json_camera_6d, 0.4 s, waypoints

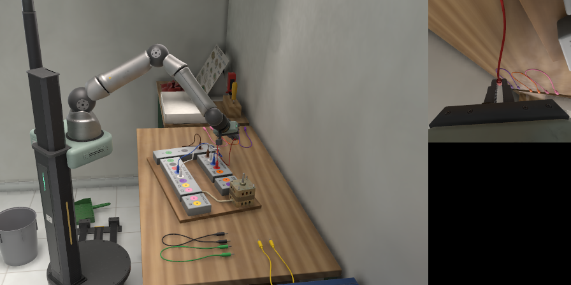R 98 -25 2040, 44 38 81, -89 12 43, 11. Base. Camera 1805, 5 -90 -43
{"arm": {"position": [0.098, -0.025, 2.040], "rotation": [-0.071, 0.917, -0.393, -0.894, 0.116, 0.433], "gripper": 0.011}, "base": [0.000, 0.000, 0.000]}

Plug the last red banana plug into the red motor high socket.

{"arm": {"position": [0.012, -0.064, 2.003], "rotation": [0.375, 0.680, -0.631, -0.798, 0.583, 0.155], "gripper": 0.000}, "base": [0.000, 0.000, 0.000]}
